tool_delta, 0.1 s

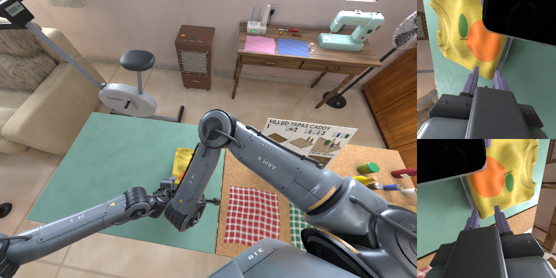R -54 735 94, -2 88 48, 7 -47 88, 36. L -180 735 102, 3 88 47, -5 47 -88, 36. Camera 1640, 0 90 43, 100 0 0

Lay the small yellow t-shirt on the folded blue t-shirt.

R501501487502500500500 L501498487497500499500
